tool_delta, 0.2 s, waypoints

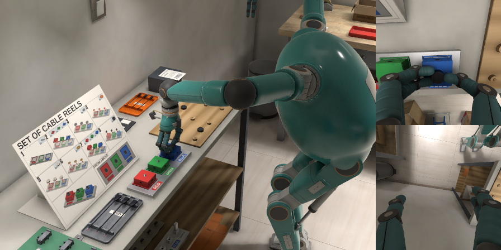R 309 784 2312, 0 100 0, -25 0 -97, 126, tips 0 -75 146, 12 74 147, -12 74 147. L -60 1019 1489, -1 100 0, 53 1 85, 17, tips 0 18 129, 12 -15 130, -12 -17 130. Base. Camera 1058, 0 53 85, 100 0 0

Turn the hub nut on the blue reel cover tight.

R500500500 L499500502500500552485t500496499i500504498m500503499 B500500500
